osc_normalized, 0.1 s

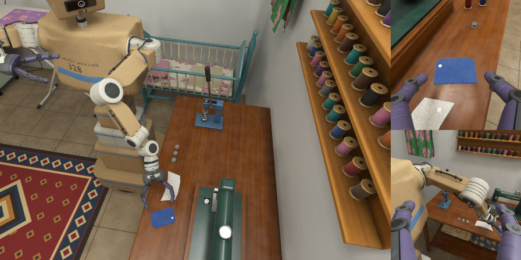R 287 15 1251, -29 94 -18, 95 30 5, 126, tips 0 -74 146, 0 74 147. L 549 433 823, 70 32 -64, 42 -91 0, 91, tips 0 54 146, 0 -54 147. Camera 832 594 1737, -60 -6 -80, -15 99 4

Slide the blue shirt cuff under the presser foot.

[0.000, 0.000, 0.000, 0.000, 0.000, 0.000, -1.00, 0.000, 0.000, 0.000, 0.000, 0.000, 0.000, 0.035, 0.019, -0.057, -0.001, -0.002, -0.014, -0.45, 0.000, 0.000, 0.000, 0.000, 0.000, 0.000]
